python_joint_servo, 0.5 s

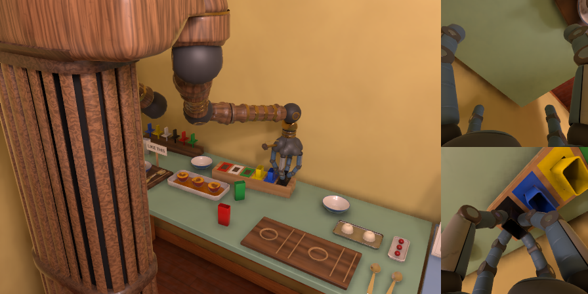R joints -40 54 89 78 -54 -84 -45, 723 -267 94, -1 1 -100, 100 9 -1, 40, tips 0 -29 179, 21 0 179, 0 31 179, -19 0 179. L joints -14 48 87 97 -49 -97 11, 528 600 151, 0 0 -100, 0 -100 0, 195, tips 0 110 179, 110 0 179, 0 -110 179, -110 0 179. Torso joints 513. Base. Camera -648 -739 898, 78 46 -43, 51 -86 1
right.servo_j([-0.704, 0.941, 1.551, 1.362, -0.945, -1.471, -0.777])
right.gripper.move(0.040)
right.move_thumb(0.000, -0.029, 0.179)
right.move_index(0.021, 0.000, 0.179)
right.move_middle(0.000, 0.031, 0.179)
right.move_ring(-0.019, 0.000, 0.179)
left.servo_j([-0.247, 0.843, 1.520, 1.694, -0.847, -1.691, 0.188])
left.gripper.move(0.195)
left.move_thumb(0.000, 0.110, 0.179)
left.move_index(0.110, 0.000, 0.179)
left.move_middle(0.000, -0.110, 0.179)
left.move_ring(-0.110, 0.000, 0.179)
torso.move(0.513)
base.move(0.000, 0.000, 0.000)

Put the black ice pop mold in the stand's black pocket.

right.servo_j([-0.704, 0.941, 1.552, 1.362, -0.943, -1.470, -0.778])
right.gripper.move(0.048)
right.move_thumb(0.000, -0.034, 0.178)
right.move_index(0.024, 0.000, 0.179)
right.move_middle(0.000, 0.034, 0.179)
right.move_ring(-0.022, 0.000, 0.179)
